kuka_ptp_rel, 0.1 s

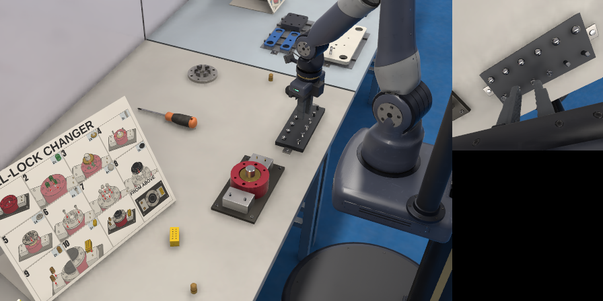R joints 18 21 124 1 36 -4, 319 -80 78, 0 1 -100, -26 -97 -1, 22. Torso joints 535. Base. Camera 5 1190 1069, 30 -69 -66, -91 -40 0

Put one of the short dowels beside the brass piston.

PTP_REL {A1 4.02, A2 1.56, A3 -0.76, A4 -0.07, A5 -0.83, A6 -5.23}
